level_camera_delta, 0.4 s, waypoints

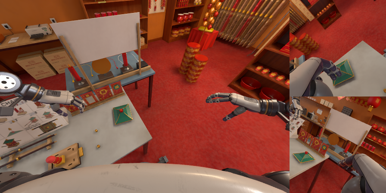R 351 407 243, -47 88 10, -64 -42 64, 96, tips 15 -12 123, 21 106 124, 4 106 125, -13 107 122, -28 104 102. L -345 410 233, -3 100 -8, -91 -6 -42, 52, tips 15 -14 124, 24 -81 125, 6 -80 125, -10 -40 66, -21 -39 59. Base. Head 0 51. Camera 1525, 0 78 63, 100 0 0

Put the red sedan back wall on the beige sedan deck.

R500500500500500500500t500500500i500500500m500500500r500500500l500500500 L575487533508508463501t500500500i500499500m500500500r500500500l500500500 B500500500
